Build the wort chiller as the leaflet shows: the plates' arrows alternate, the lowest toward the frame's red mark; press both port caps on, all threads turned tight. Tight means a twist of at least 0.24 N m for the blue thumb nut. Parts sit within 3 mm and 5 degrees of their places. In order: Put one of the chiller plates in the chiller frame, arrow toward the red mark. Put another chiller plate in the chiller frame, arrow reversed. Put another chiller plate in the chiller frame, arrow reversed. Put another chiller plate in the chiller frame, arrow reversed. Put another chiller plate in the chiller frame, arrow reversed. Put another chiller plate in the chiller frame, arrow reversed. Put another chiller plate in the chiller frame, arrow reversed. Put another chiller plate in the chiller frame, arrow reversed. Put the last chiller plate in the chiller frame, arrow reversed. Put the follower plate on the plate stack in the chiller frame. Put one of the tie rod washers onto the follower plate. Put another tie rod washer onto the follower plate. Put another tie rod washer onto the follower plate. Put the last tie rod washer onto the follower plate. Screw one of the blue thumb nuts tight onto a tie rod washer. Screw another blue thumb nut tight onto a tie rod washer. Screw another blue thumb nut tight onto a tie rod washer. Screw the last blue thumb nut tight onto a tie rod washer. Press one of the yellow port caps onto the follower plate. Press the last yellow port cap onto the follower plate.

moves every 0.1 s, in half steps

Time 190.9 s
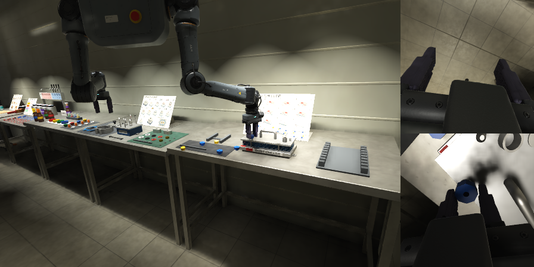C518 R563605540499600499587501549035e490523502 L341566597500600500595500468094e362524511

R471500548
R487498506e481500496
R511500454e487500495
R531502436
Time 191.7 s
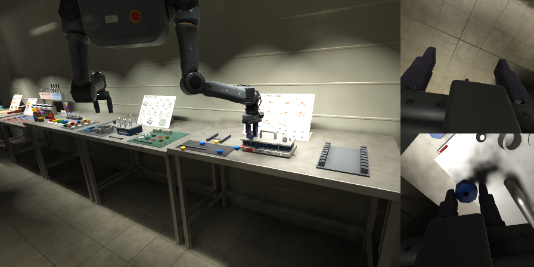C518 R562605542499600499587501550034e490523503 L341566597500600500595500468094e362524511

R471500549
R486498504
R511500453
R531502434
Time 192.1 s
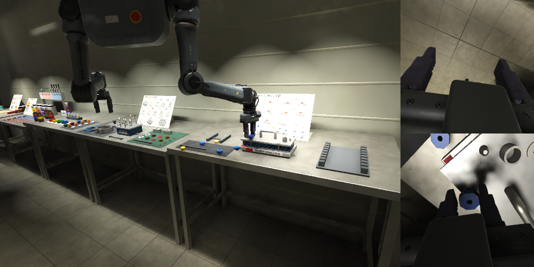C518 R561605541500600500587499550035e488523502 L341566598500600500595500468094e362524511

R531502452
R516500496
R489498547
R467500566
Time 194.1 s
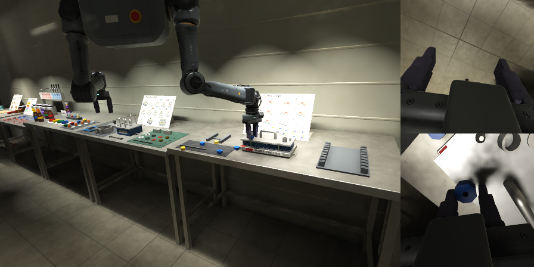C518 R562605542499600499587501550035e490523503 L341566597500600500595500468094e362524511

R471500546
R486498504
R509500453
R531502436
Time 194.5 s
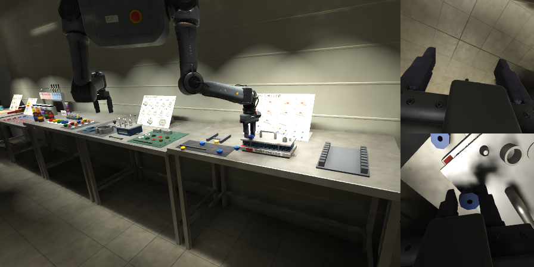C518 R560605543500600500587500550035e488523502 L341566598500600500595500468094e362524511

R531502452
R514500496
R489500547
R469500566
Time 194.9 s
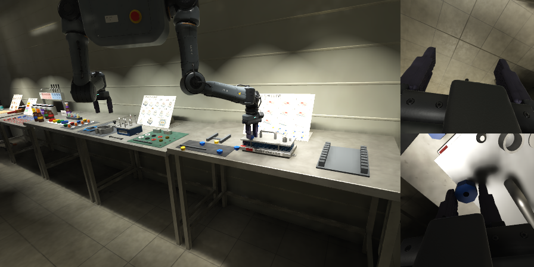C518 R563605540499600499587501550035e490523502 L341566597500600500595500468094e362524511

R471498548
R485498508
R511500456
R533502434
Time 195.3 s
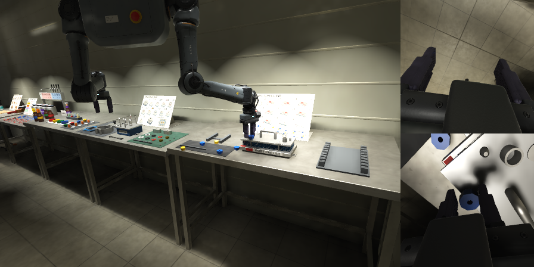C518 R561605542500600501587500550035e488523502 L340566598500600500595500468094e362524511

R533502450
R515502492
R489500544
R469498566
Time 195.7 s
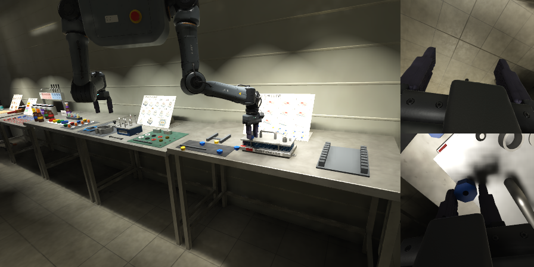C518 R562605542500600499587501550035e491523502 L341566597500600500595500468094e362524511

R475498549
R493498507
R508500479
R511502475
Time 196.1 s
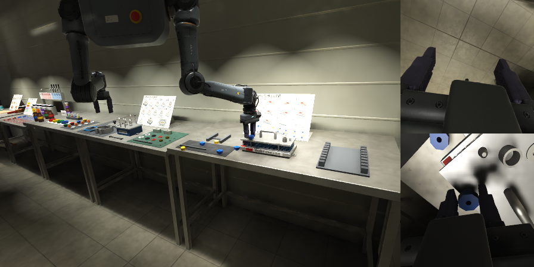C518 R561605543500600500587500550034e489523502 L341566597500600500595500468094e362524511

R508500485
hold
hold
R500500500
R500500498500500500503
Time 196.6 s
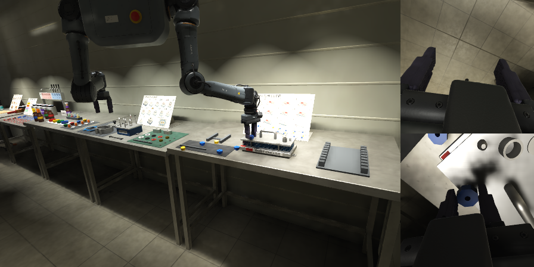C518 R562605542500600500587500550034e490523502 L341566597500600500595500468094e362524511

hold
R500500500
R500502500500506500500
R500504500500514500463
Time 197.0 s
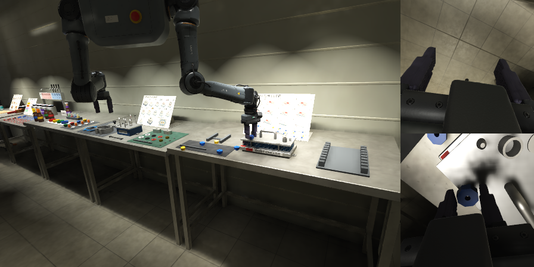C518 R562606542500600500588500547037e489523502 L341566597500600500595500468094e362524511

hold
hold
hold
R500500500
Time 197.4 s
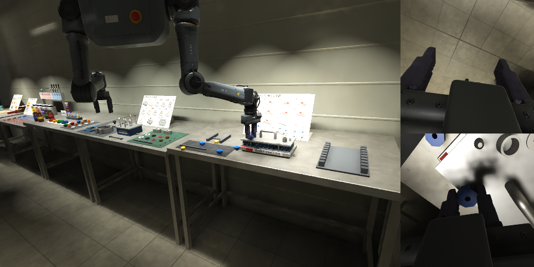C518 R562606542500600500590500544030e489523502 L341566597500600500595500468094e362524511

hold
R500500500500504500500
R500500500500520500500
R500500500500544500500
R500500500500570500500
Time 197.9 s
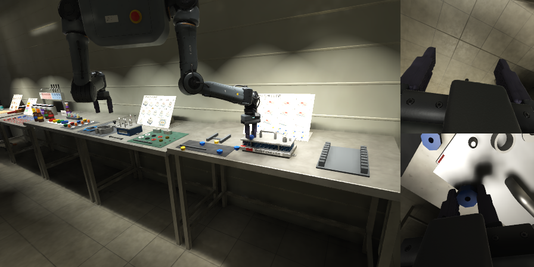C518 R562606542500600500596500529030e488523504 L341566597500600500595500468094e362524511

R500500500500590500500
R500500500500600500500
R500500500500602500500
R500500500500602498500
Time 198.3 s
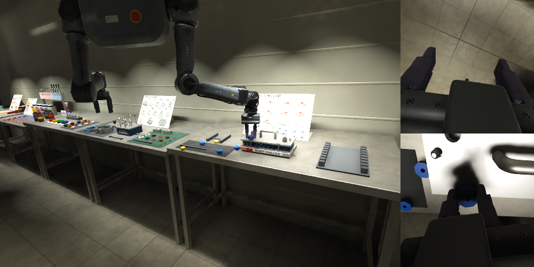C518 R562606542500600500591500459030e482524510 L341566597500600500595500468094e362524511

R500500500500602498500
R498500500500602498500
R498500500500602498500
R498498500500602500500
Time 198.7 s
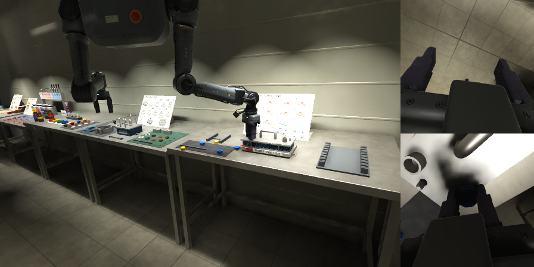C518 R562606542500600500538500408030e479524516 L341566597500600500595500468094e362524511

R498498500500602500500
R498498500500602498500e497498543
R498498500500602498500
R498500500500606500500
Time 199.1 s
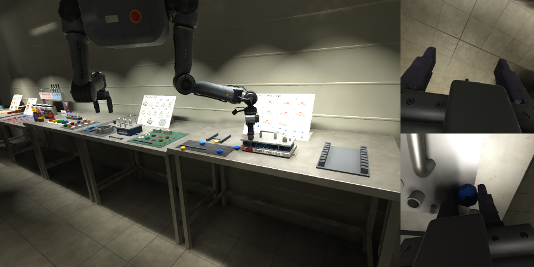C518 R561606542500600500466500406033e479524524 L340566597500600500595500468094e362524511

R502500500500602500500
R502500500500584500500
R500500500500560500500
R500500498500532500500
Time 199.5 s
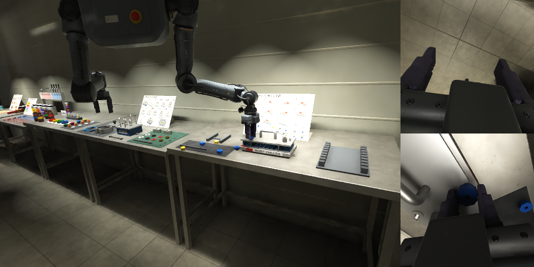C518 R561606542500600499418500442032e481523533 L341566597500600500595500468094e362524511

R500500498
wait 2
R500500498500504500510
R500500498500504500509
hold
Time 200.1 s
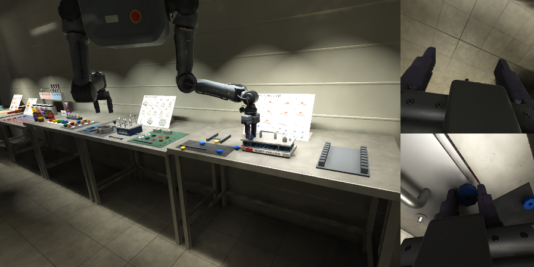C518 R562606542500600500416500445031e481523533 L341566597500600500595500468094e362524511

hold
hold
hold
R500488504
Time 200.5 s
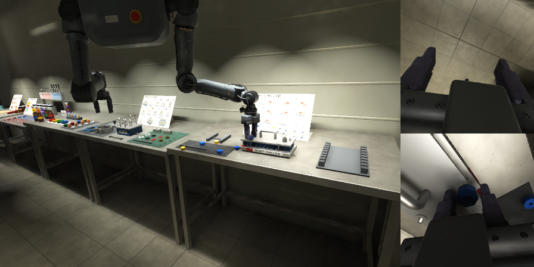C518 R561606542500600500415500447040e481523533 L341566597500600500595500468094e362524511

R500470504500498500500
R496448515500490500500
R490426533500478500500
R484414556500464500500
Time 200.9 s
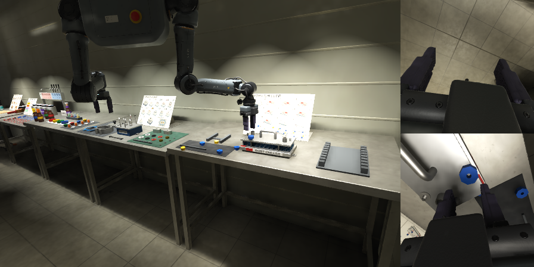C518 R561595545500600500420500440040e481524523 L341566597500600500595500468094e362524511

R476410575500450500500
R467428584500442502500
R464456589500438502500
R466478592500436502500
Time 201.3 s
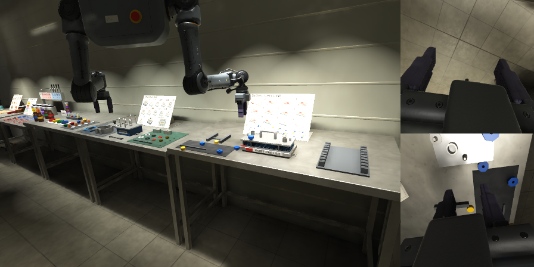C518 R553579565501600499456499410040e494524506 L341566597500600500595500468094e362524511

R468490592500436502500
R470496590502438502500
R470500590502440502500
R470500590500440500500
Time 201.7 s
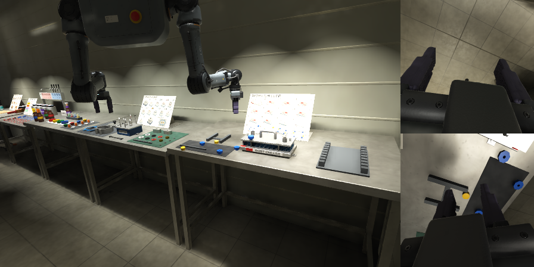C518 R547578583500600500497500400040e497524513 L341566597500600500595500468094e362524511

R472500588500438500500
R471500584502440500500
R472500578502446500500
R479500561500458500500
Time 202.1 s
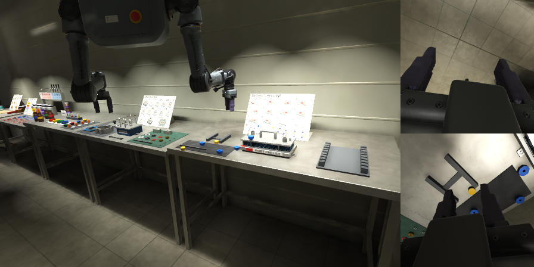C518 R540578603500600500544499410040e499524524 L341566597500600500595500468094e362524511

R487500542500472502500
R492500521500486502500
hold
R500500500
hold
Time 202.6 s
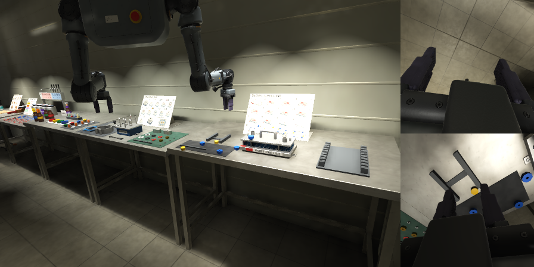C518 R539578607500600499553500415040e499524528 L341566597500600500595500468094e362524511

hold
R497502492500488500500
R494504485500474500500
R491510471500452500500
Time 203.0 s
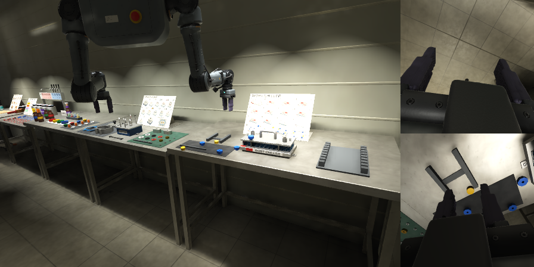C518 R538579605500600500564500423040e498524527 L341566597500600500595500468094e362524511

R487514459500430500500
R482520448500416500500
R482524446500410500500
R482530444500406500500
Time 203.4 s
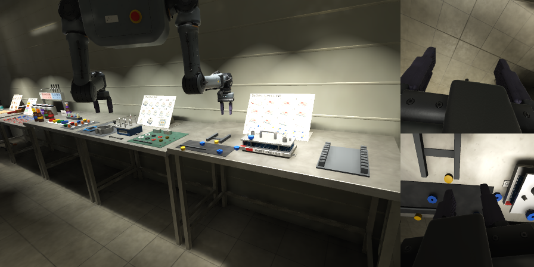C518 R534584593500600500598500478040e491525516 L341566597500600500595500468094e362524511

R482534444500406500500
R482538444500406500500
R482542444500406500500
R480546444500406500500
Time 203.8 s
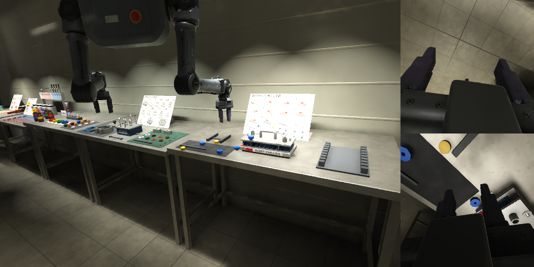C518 R530592581500600500588500548040e484524506 L341566597500600500595500468094e362524511

R480548444500406500500
R482548444500406500500
R484546445500406500500
R482546446498406502500
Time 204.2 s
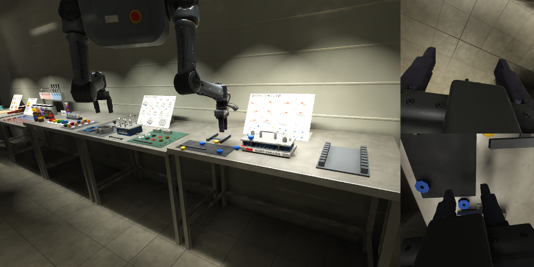C518 R526603569500600500534500594040e485521495 L341566597500600500595500468094e362524511

R482544444498406502500
R482540444500406500500e564478441
R482534444500408500500
R480530446500408502500
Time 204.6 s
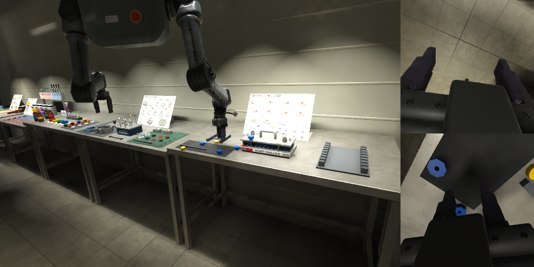C518 R522611556500600499463501593040e499517483 L341566597500600500595500468094e362524511

R482526446500408502500e588460458
R482520448500412500500e583460467
R483516454500422500500e574462478
R488510467500444502500
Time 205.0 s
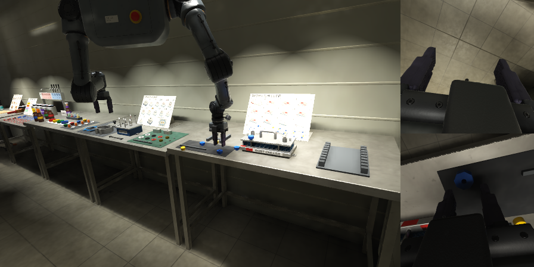C518 R518615546501600500418501557040e518508475 L341566597500600500595500468094e362524511

R494506481500466502500
hold
R498500498500496500500
hold
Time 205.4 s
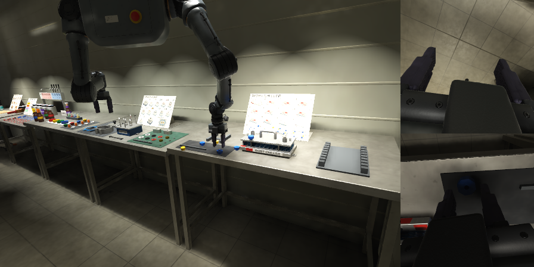C518 R517616543500600500410500544040e522506475 L341566597500600500595500468094e362524511

hold
R502504502500502500500
R502512502
R502526502502502500500
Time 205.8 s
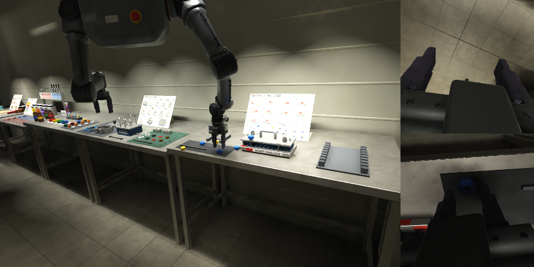C518 R518618544500600500410500544040e522506476 L341566597500600500595500468094e362524511

R502538500
R502536498500502500500
R502526502
R500512500
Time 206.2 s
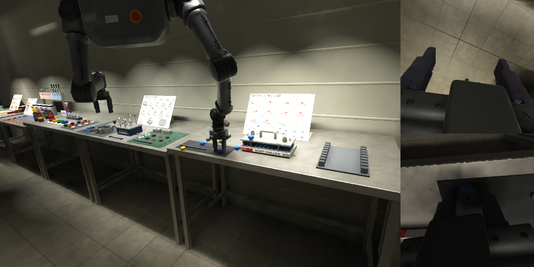C518 R518625544500600500411500545040e522508479 L341566597500600500595500468094e362524511

hold
hold
R500500500500500500460
hold
hold
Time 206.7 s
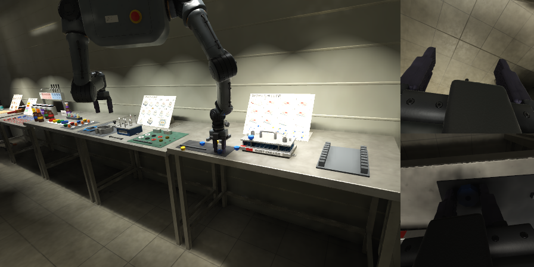C518 R518625544500600500411500545031e522508479 L341566597500600500595500468094e362524511

hold
hold
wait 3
R502484500e495496491
R508468499
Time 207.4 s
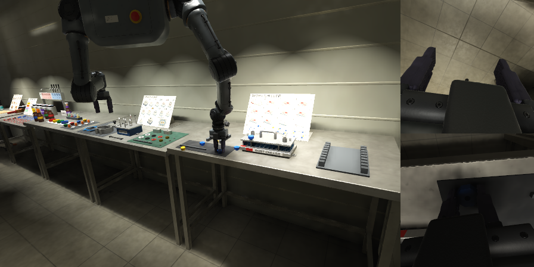C518 R518624544500600500411500545030e522508479 L341566597500600500595500468094e362524511

R530454499500498500500
R559444502
R587430502500496500500e531476488
R605422500500494500500e540474494
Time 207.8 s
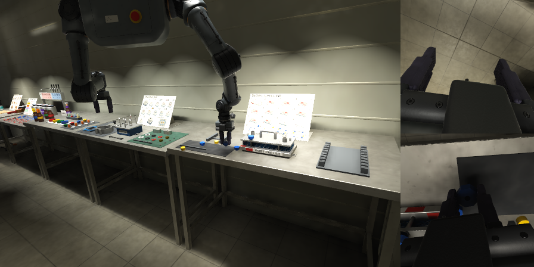C518 R530611544500600501410500543030e527503475 L341566597500600500595500468094e362524511

R615418499498494500500e548470501
R619422501498494500500e555468510
R621438501e558468518
R625456500500496500500e559470526
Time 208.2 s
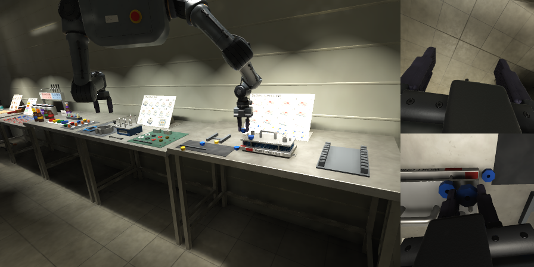C518 R556595544500600500408500540030e538496476 L341566597500600500595500468094e362524511

R625476500500494500500e554474534
R625492500500494500500e551478545
R625500502500494498500e550480553
R625500502500494498500e549480559
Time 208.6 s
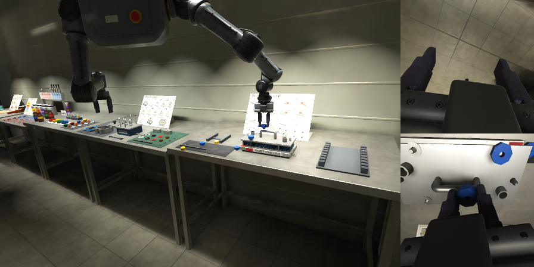C518 R584592544500600500407500536030e550491486 L341566597500600500595500468094e362524511

R619500501500494498500e545482563
R606500498500494498500e538484566
R576500498
R546500499
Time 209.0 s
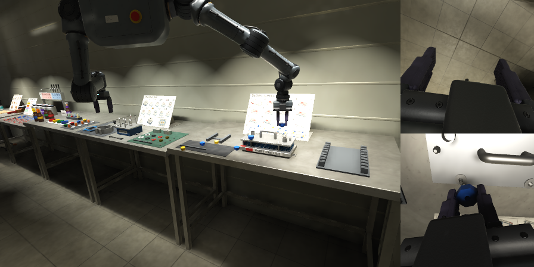C518 R605592544500600500405500532030e558487500 L341566597500600500595500468094e362524511

R520502498
hold
R500500500
hold
hold
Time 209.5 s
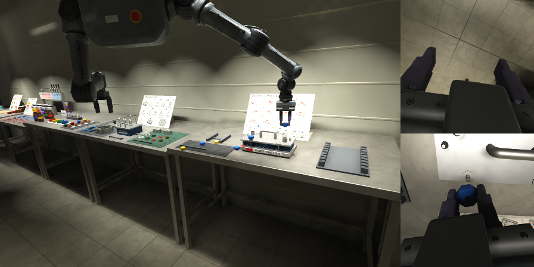C518 R609592544501600500405501532030e559487502 L341566597500600500595500468094e362524511

hold
R500502500
R500508502498500500500
R498520502
R500532502
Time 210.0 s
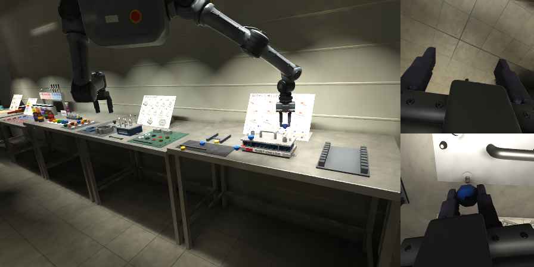C518 R609595545500600499405501532030e559488504 L341566597500600500595500468094e362524511

R500538500
R500536500
R500526500
R500518500
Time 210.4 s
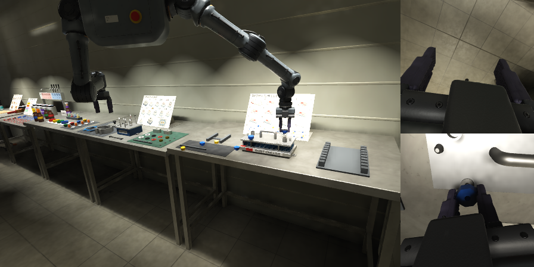C518 R609602545500600499405501532030e558491510 L341566597500600500595500468094e362524511

R500514500
R500514500
R500510500
R500508500
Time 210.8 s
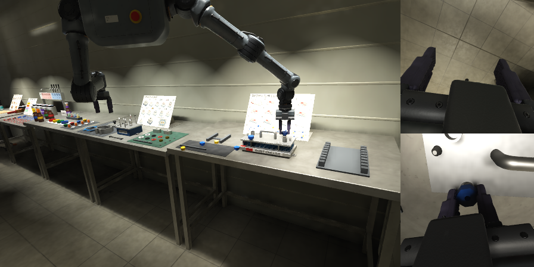C518 R608605544500600499405501532030e557492512 L341566597500600500595500468094e362524511

hold
hold
R502502500500522498500
R502500500500542498510
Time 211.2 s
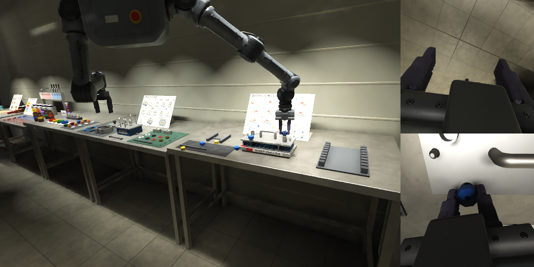C518 R608605544500600499409501542030e557492513 L341566597500600500595500468094e362524511

R502500500500532498504
hold
R496500500500502500500
R488500499
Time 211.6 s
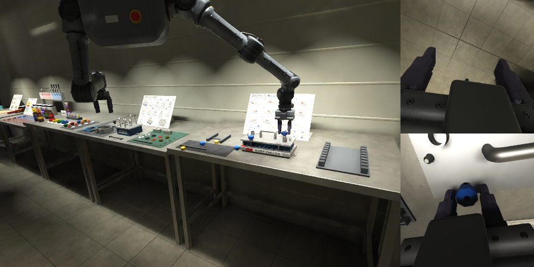C518 R608605545500600499414501551035e556493512 L341566597500600500595500468094e362524511

R480500482
R476500468502500502500e488504447
R487502471
R507502491
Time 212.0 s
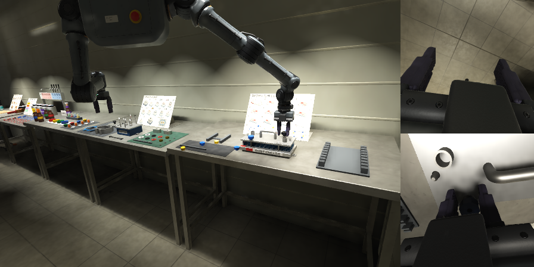C518 R605605539500600500414500551034e555493505 L340566597500600500595500468094e362524511

R531498527
R540498552
R538496552
R511496529
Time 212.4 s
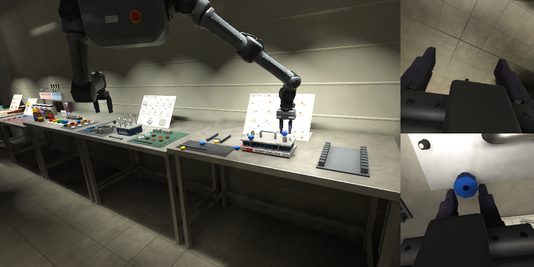C518 R611605549499600500414499551034e557492521 L341566598500600500595500468094e362524511

R483498492
R458504452e483514401
R461502440e481508403
R484502462
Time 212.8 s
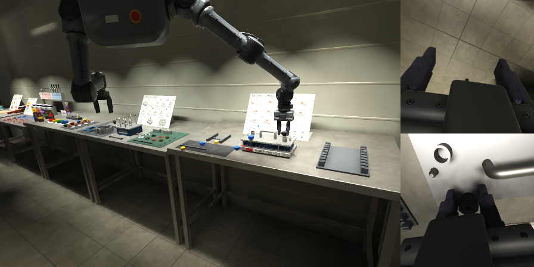C518 R605605539500600500414500551034e555494506 L340566597500600500595500468094e362524511

R516502500500500500500
R538498538
R543498558e509498602
R527496545e501502564
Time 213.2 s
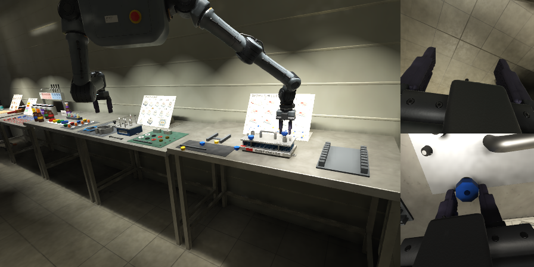C518 R611605548499600500414499551034e556493518 L340566598500600500595500468094e362524511

R500496516
R471502473
R455504441
R470502445
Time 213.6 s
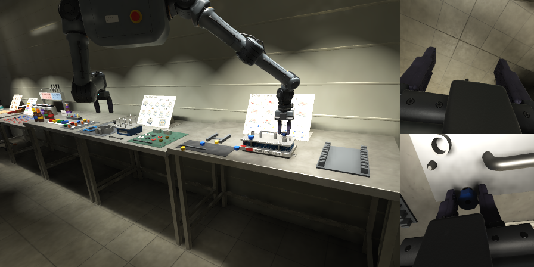C518 R606604540500600499414501551034e554495508 L341566597500600500595500468094e362524511

R497504476
R529500525
R542498554
R538496554e508496588
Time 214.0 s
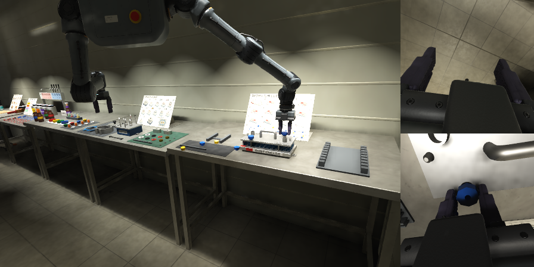C518 R610605547499600500414499550035e556494516 L340566597500600500595500468094e362524511

R513494531
R479500490
R458504452
R461504440
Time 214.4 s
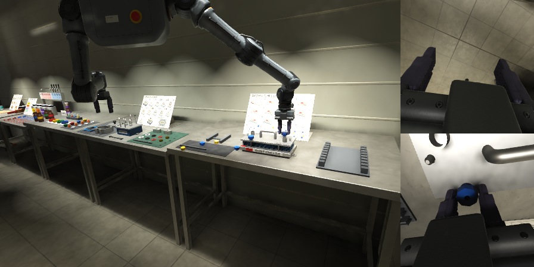C518 R607604542501600499414501551034e554495510 L341566597500600500595500468094e362524511

R484504464
R516500502
R539496542
R543498558
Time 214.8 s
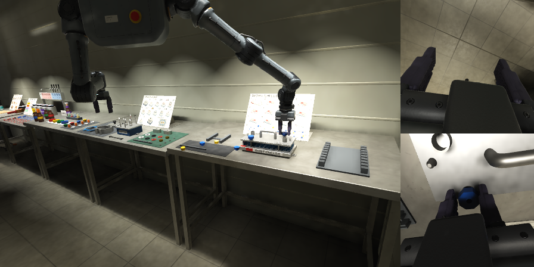C518 R609605545499600500414499550035e555494512 L340566597500600500595500468094e362524511

R525496543
R497496512
R466502468
R455504441e478514392
